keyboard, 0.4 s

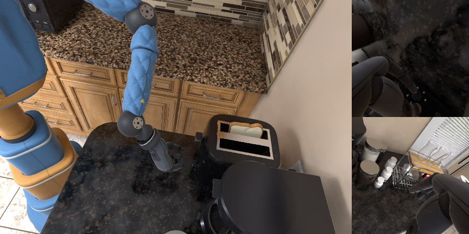R -283 284 157, 0 100 0, 59 0 -81, 96, tips 17 -13 122, 29 106 123, 6 107 125, -18 107 121. L 70 625 321, 78 48 39, -7 -55 83, 9, tips 17 -29 124, 25 -64 125, 6 -44 75, -13 -40 66. Camera 700, 7 79 61, 100 -8 0

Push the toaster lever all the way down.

L> a2 r30 w10 k16 x9 thumb 0 -5 0 index -1 6 0
